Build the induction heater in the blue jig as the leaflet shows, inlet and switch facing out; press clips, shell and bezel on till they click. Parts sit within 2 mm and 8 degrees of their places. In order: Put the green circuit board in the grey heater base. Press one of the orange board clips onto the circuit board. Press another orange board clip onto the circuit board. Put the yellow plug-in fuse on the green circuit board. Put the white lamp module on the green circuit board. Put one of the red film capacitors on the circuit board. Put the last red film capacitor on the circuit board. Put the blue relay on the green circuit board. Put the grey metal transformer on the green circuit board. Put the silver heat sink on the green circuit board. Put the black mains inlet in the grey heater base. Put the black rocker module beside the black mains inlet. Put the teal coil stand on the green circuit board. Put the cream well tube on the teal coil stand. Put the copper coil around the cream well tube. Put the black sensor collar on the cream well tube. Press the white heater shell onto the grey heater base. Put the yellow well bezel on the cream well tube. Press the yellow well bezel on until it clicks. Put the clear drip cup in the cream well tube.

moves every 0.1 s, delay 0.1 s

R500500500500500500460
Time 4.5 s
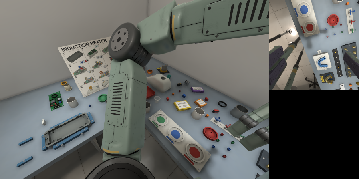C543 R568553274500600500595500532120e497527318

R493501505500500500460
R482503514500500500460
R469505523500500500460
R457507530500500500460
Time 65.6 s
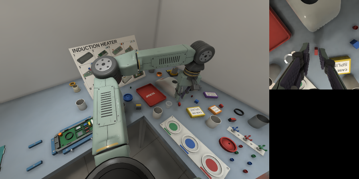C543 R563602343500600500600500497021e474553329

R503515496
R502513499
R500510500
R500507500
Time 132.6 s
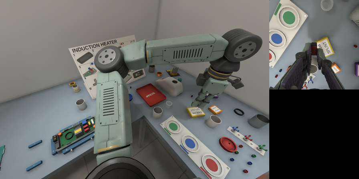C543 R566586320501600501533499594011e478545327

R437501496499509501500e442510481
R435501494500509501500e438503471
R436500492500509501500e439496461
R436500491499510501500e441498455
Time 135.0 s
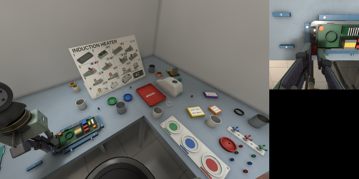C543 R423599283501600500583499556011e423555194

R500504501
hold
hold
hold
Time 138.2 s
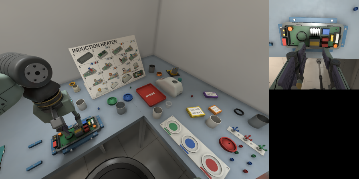C543 R443591298499600500581501558038e419543209

R550497535500498499500e482501566
R551496536501498499500e487501571
R551496536501498499500e494502573
R550496535501498499500e502500572
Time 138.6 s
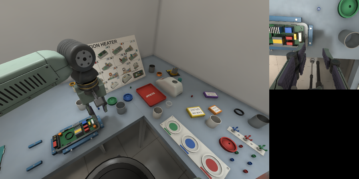C543 R465589313500600500580501560038e412541238

R550496535501498500500e509500573
R550496535500498500500e515503573
R550496535500498499500e522502568
R550496535501497499500e528497560
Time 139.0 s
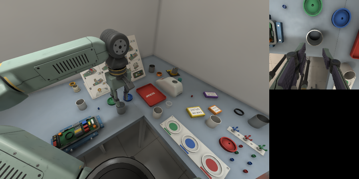C543 R487587328499600499578501563038e416540270

R551495536e532502560
R549496535501498500500e536501554
R549496536501497499500
R550495536e543501545
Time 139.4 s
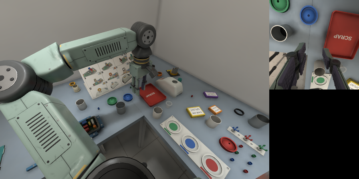C543 R509585343500600499576501566038e430540296

R549496536501498500500e545509545
R550497537501498500500
R549496536501498499500
R549495536501498499500
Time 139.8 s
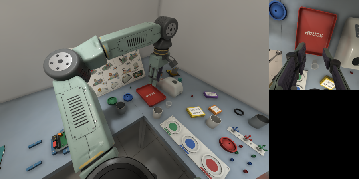C543 R534583360500600499573501568038e457541318

R548496537501498500500
R548498537501498500500
R549500537501498500500
R547503537502498500500
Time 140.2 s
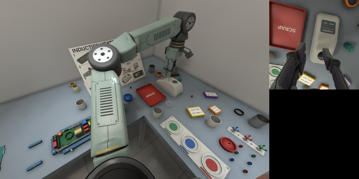C543 R552582374500600498571501570038e476541325

R547507537502498499500
R544512536
R534519528501499500500
R524525520
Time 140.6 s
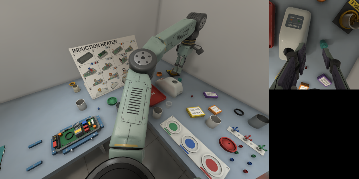C543 R572585388500600498570501572038e506546328

R512524513
R503519507
R499512502
R499508501
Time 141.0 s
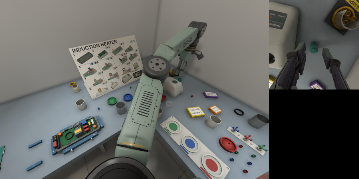C543 R577594392500600499569501572038e518553328

R499504501
hold
hold
R505508495
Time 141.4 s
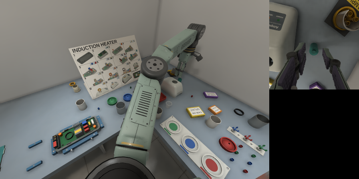C543 R577596393500600500569500572038e517553328

R509516491
R506520493
R501518498e493503502
R500513500e496502501
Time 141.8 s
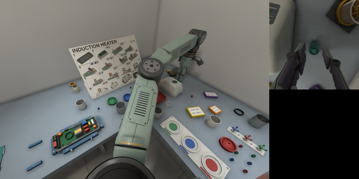C543 R579602390500600500569500572038e514555330

R500507500
R500504500
hold
hold
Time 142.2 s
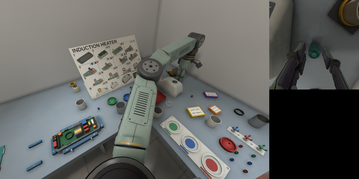C543 R579605390500600500569500572038e513556330

hold
R500500500500500500484
hold
hold
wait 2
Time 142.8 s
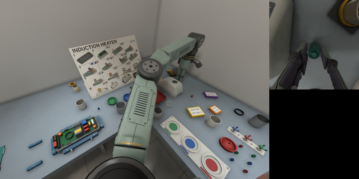C543 R579605390500600500569500572026e513556330

hold
hold
hold
R500488500
R500476500
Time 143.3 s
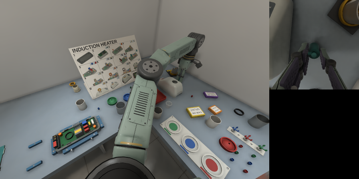C543 R579605390500600500569500572024e513556330

R500471499
R499471499
R491460495
R480452487
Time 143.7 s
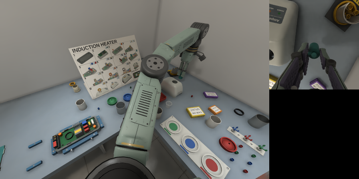C543 R579592390500600499569500572024e516551328

R466458478500499500500
R455470472500497500500
R449483468499493500500
R448492466498489500500
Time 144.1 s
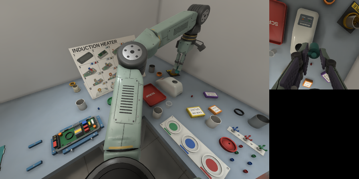C543 R563576380500600501567499574024e498540326

R447499466498486500500
R446503466498485500500e436501485
R445505465499484500500e438504481
R445506465499483500500
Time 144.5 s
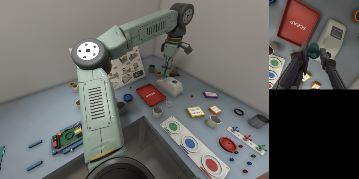C543 R540575365501600501550499586024e469536320

R446506465498482501500
R446506465498482501500
R446506466499483500500
R447506466499483500500
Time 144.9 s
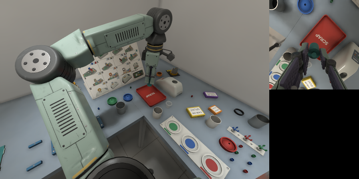C543 R517577350500600501527499596024e444536307

R447506466499482500500
R446506466499482500500
R445506466498482500500
R445506465498482500500
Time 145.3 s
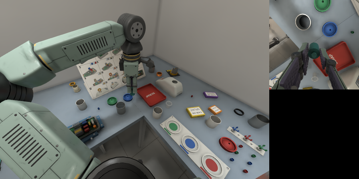C543 R491580334500600501497499600024e421539280

R447506466499483500500
R447506466499484501500e479508435
R446506466499484501500e485507432
R446506466499484500500e489513434
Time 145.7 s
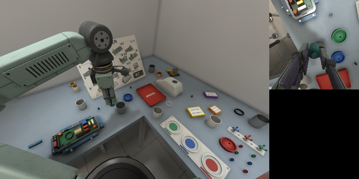C543 R471582321500600500476500597024e412543260

R447505467500486500500e493518439
R446505467500487500500e501513437
R447504467499487500500e511501435
R449506468499488500500e515500441
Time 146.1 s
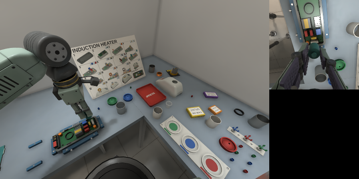C543 R445584305501600500454500589024e411548224

R455513472500490501500e516500451
R464521478500492501500e515500461
R481523488e508503479
R493522496500498500500
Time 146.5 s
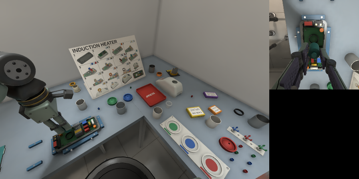C543 R430591296500600500444500583024e416549210

R499516500
R500508501
hold
R500501500
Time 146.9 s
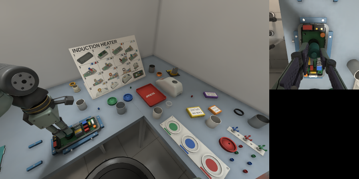C543 R430597295500600500444500583024e416552207

hold
hold
R499501499
R498502497
R499502497
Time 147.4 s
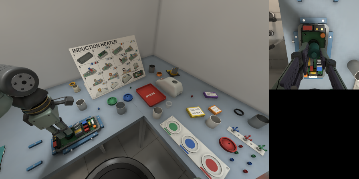C543 R429597295500600500444500583024e416552207

R500503499
R500504500
R500504500
R500503500
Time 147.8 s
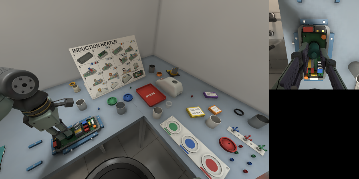C543 R429599294500600500444500583024e416553206

R500504500
R500504500
R500504500
hold
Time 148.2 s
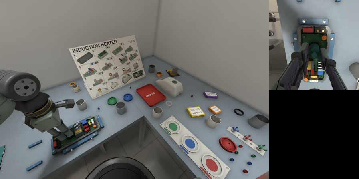C543 R429600294500600500444500583024e416554206

hold
R500501500500500500510
R500501500500500500507
hold
hold
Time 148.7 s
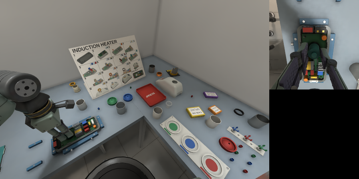C543 R429601294501600500444500583030e416554206

hold
hold
R500487500500500500513
R499476503500498500500
R493477523500489500500
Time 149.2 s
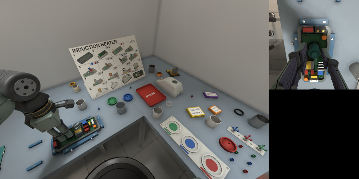C543 R429597294500600500443500582032e417552207

R486484545500479500500
R482492557500471499500
R481496560500466499500e489491556
R481499558501464499500e490498555
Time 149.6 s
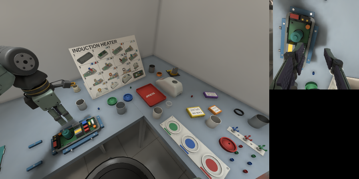C543 R424591310501600500423501564045e414544221

R482500557501463499500e495497552
R483500554501463500500e496503551
R482501556501462500500e498506553
R481504558500462499500e503503554
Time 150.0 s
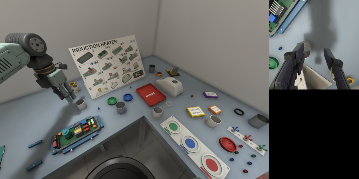C543 R415590338503600501400503507045e411544251

R482505556500465499500
R484507552500470499500
R486510544500476500500
R490513530501484501500
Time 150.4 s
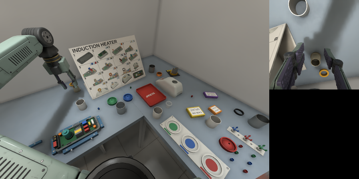C543 R409592359505600501407505464045e414545269

R494513519501490501500
R497510508501495500500
R498506503
R499502500
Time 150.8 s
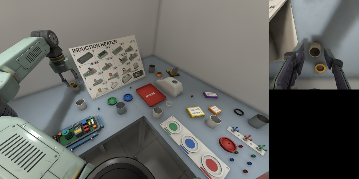C543 R406597368505600502414505449045e416548278

hold
hold
hold
R496508506
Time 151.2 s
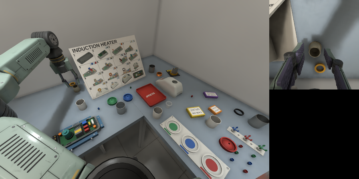C543 R406597368505600503414506448045e416548278

R493516510
R495520508
R498518503
R500513500
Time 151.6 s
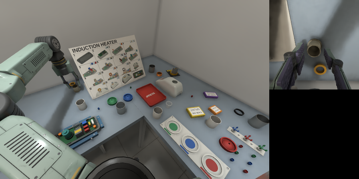C543 R404604371505600503414506449045e416551280

R500508500
R500504500
hold
hold
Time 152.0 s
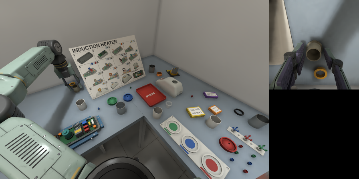C543 R404607371505600503414506448045e415553280

hold
R500499500500499500484
hold
R500500500
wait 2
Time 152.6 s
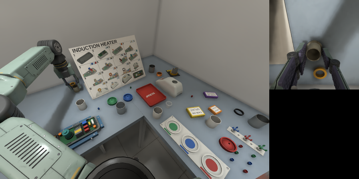C543 R404607371505600503415506448032e415553280

hold
hold
hold
R500489500
R501475498
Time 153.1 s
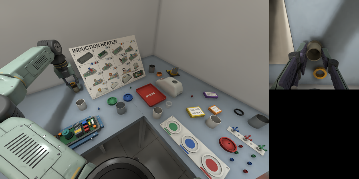C543 R404606371505600503415506448032e415553280

R505461487500500501500
R509457473499500501500
R513465458
R517479446499499500500e490488448
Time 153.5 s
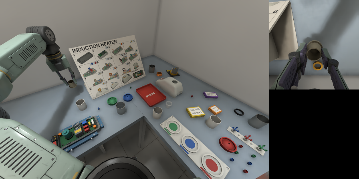C543 R406590363503600503415504448032e416545275

R519489440498498500500e488499443
R520495438e492500442
R520499438498499500500e498497441
R520500438498499500500e501500443
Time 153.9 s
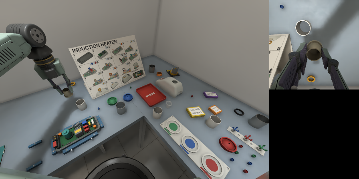C543 R415586337502600502416503446032e412541251

R520500438498499500500e502507444
R520501438498498500500e506508444
R518501444
R516502449
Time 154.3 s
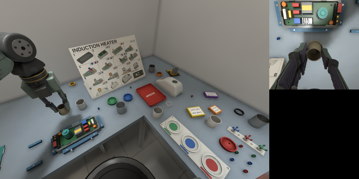C543 R423585312500600501417501444032e413542226

R513502460499500500500
R509502472
R506502484
R503501492499499499500
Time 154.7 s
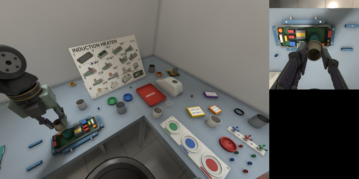C543 R428586296499600501417500444032e418545209

R501501496
hold
hold
hold
R501500499502500498500
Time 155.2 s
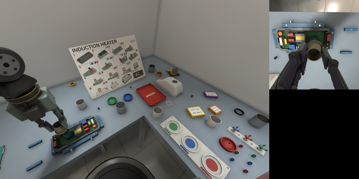C543 R428586295500600500417500444032e419545207

R502501498504500496500
R502505498503500496500
R501508500
R500508501
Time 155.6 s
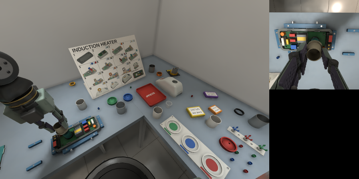C543 R429587294504600503417506444032e419549205

R500507500
R500506499
R500505500
R500504500
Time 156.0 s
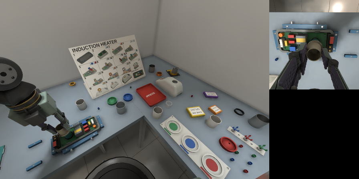C543 R429590294505600503417506444032e418550204

R500504500
hold
hold
R500501500500500500510
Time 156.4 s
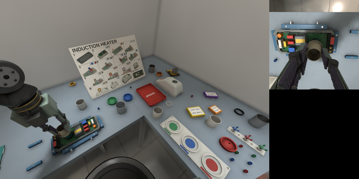C543 R429592294505600503417506444032e418551204

R500501500500500500507
hold
hold
hold
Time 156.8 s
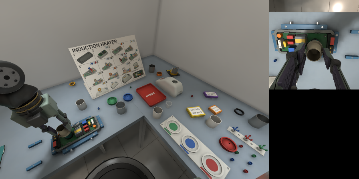C543 R429592294505600503417506444039e418551204

hold
R500480500
R500463500
R500471500
hold
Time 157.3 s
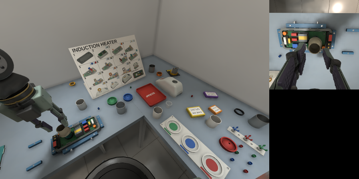C543 R429582294504600504418506444039e419546206

hold
hold
R501500500 B501500500
B509500500
B521501499
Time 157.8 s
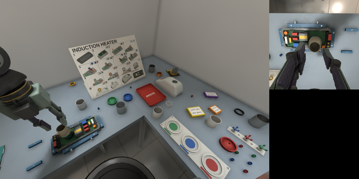C543 R429582294505600503417506444039e419546206

B529501499
B525501499
B512501500
hold
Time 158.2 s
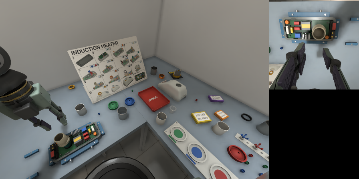C544 R429582294505600503417506444039e419546205

hold
hold
hold
hold
